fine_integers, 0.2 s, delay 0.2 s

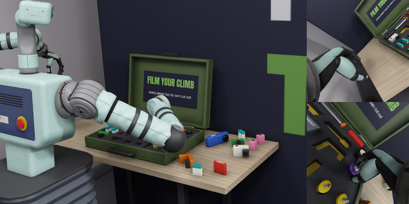R 511 -232 57, 0 1 -100, 100 0 0, 40, tips 12 12 104, 17 66 106, 3 65 105. L 415 312 311, 0 0 -100, -100 0 0, 44, tips 13 -11 105, 18 -68 106, 3 -68 106. Base. Camera -1005 -1298 780, 76 58 -29, 59 -81 -6
51130,-23190,5660,-22188,-22167,-150,4046,1213,1233,10447,1740,6580,10558,313,6497,10521,41504,31220,31088,22162,-22233,-39,4423,1293,-1093,10478,1821,-6761,10567,346,-6792,10562,0,0,0

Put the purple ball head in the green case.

51117,-23190,7011,-22187,-22166,-147,4118,1221,1239,10448,1737,6663,10558,318,6596,10518,41498,31207,31094,22164,-22238,-44,4445,1302,-1096,10479,1818,-6727,10569,350,-6749,10560,-5,-5,2
